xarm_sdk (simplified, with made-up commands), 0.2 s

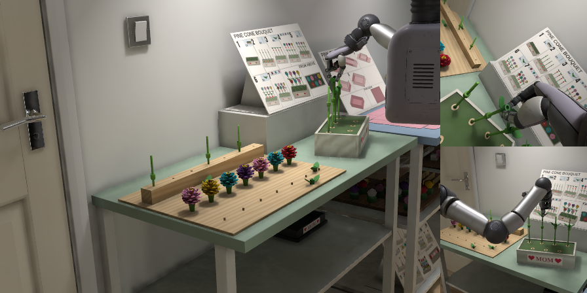R 353 -530 997, 6 5 -100, 100 -1 6, 1, tips 13 29 104, 13 47 105, 6 38 53, -8 35 47. Base. Camera -15 1337 1311, 37 -89 -27, -93 -38 -5
arm.set_servo_cartesian([353.1, -529.8, 997.1, 176.7, -3.1, 89.3])
arm.set_gripper_position(15)
arm.move_thumb(12.8, 28.7, 104.0)
arm.move_index(13.4, 47.2, 105.5)
arm.move_middle(5.5, 38.2, 52.7)
arm.move_ring(-8.2, 35.4, 47.4)
base.move(0.0, 0.0, 0.0)

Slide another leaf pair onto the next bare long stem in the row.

arm.set_servo_cartesian([353.0, -529.9, 992.1, 176.7, -3.1, 89.3])
arm.set_gripper_position(0)
arm.move_thumb(13.7, 36.9, 101.5)
arm.move_index(14.7, 39.1, 102.4)
arm.move_middle(5.5, 37.6, 53.3)
arm.move_ring(-8.2, 34.6, 48.1)
base.move(0.0, -0.1, 0.0)
